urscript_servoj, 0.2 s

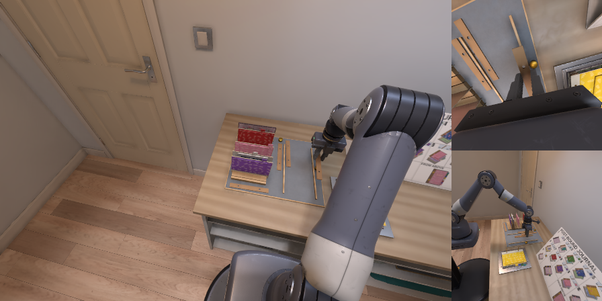R joints 11 52 70 0 58 -10, 588 -106 89, 0 -1 -100, -1 -100 1, 19. Torso joints 511. Base. Camera 16 170 731, 62 14 -77, 22 -97 0
servoj([0.1959, 0.9000, 1.2269, -0.0061, 1.0093, -0.1803])
rq_move(211)
set_torso([0.511])
set_base([0.000, 0.000, 0.0000])

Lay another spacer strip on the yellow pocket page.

servoj([0.2801, 0.8418, 1.3065, -0.0081, 0.9882, -0.2673])
rq_move(255)
set_base([0.000, 0.000, 0.0001])
